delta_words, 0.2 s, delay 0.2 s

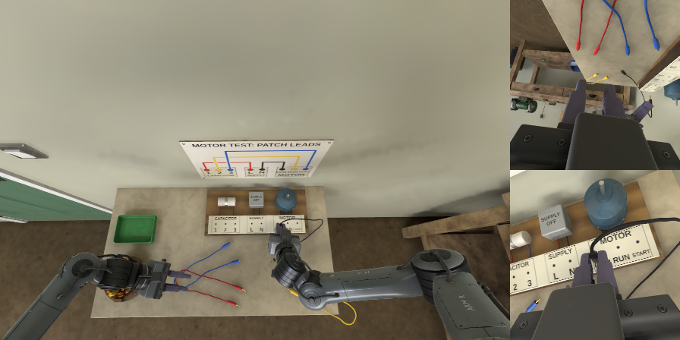R 91 858 112, -1 77 63, 99 9 -9, 10. L -222 818 -58, 69 71 -15, 21 0 98, 26. Base. Head 0 69. Camera 1807, 0 93 36, 100 0 0

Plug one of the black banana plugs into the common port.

R left 1 down 33 away 17 tipaway 6 ccw 5 tipright 5 close 10 L right 0 B500500500 E500500
